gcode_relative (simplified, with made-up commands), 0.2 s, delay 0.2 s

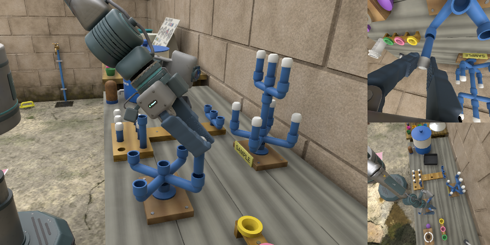R 411 -757 162, 47 -48 -74, 72 69 1, 22. Camera 101 -1097 401, 56 73 -40, 80 -60 2

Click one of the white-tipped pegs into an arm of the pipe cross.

G91 G1 X-0.6 Y-0.3 Z-6.2 A0.0 B0.0 C0.0 S0.0
